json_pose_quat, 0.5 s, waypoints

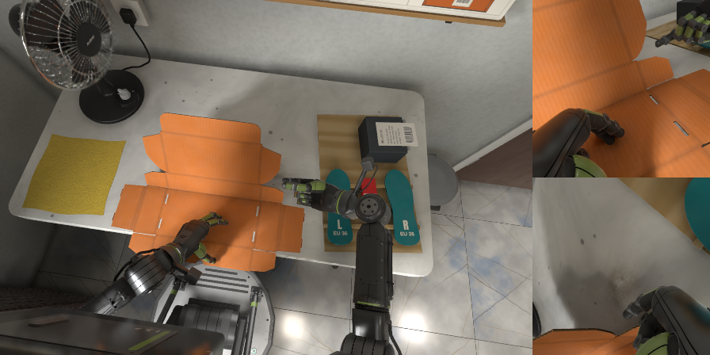R 425 -214 109, 4 100 1, 46 -1 -89, 62, tips 15 -5 124, 15 98 125, 6 44 74, -10 40 66, -22 39 60. L 266 -47 18, 2 -43 -90, -100 7 -6, 89, tips 15 5 124, 24 -99 125, 6 -99 125, -10 -40 66, -22 -39 60. Base. Camera 173 -187 809, 35 4 -94, 14 -99 1
{"right": {"position": [0.425, -0.214, 0.109], "rotation": [0.687, -0.687, -0.155, -0.182], "gripper": 0.062, "thumb": [0.015, -0.005, 0.124], "index": [0.015, 0.098, 0.125], "middle": [0.006, 0.044, 0.074], "ring": [-0.010, 0.040, 0.066], "little": [-0.022, 0.039, 0.060]}, "left": {"position": [0.266, -0.047, 0.018], "rotation": [0.138, 0.659, -0.719, 0.170], "gripper": 0.089, "thumb": [0.015, 0.005, 0.124], "index": [0.024, -0.099, 0.125], "middle": [0.006, -0.099, 0.125], "ring": [-0.010, -0.040, 0.066], "little": [-0.022, -0.039, 0.060]}, "base": [0.000, 0.000, 0.000]}

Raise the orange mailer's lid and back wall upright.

{"right": {"position": [0.407, -0.202, 0.102], "rotation": [0.644, -0.679, -0.301, -0.183], "gripper": 0.032, "thumb": [0.016, 0.016, 0.109], "index": [0.016, 0.080, 0.112], "ring": [-0.010, 0.041, 0.066], "little": [-0.021, 0.039, 0.060]}, "left": {"position": [0.266, -0.047, 0.030], "rotation": [0.139, 0.644, -0.734, 0.165], "gripper": 0.093, "thumb": [0.015, 0.006, 0.125], "index": [0.024, -0.101, 0.125], "middle": [0.004, -0.103, 0.127], "ring": [-0.010, -0.040, 0.067], "little": [-0.021, -0.039, 0.059]}}
